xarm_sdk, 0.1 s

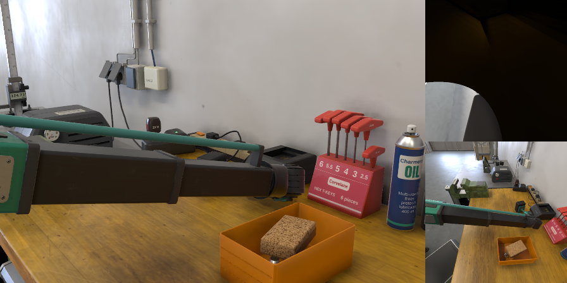R 810 -457 43, 52 84 -19, -10 -16 -98, 40. Camera -246 -548 444, 96 11 -27, 11 -99 -1
arm.set_servo_cartesian([809.6, -456.6, 42.9, -101.0, 0.0, -31.7])
arm.set_gripper_position(850)

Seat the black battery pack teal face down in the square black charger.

arm.set_servo_cartesian([804.1, -465.4, 49.8, -104.1, -0.1, -31.7])
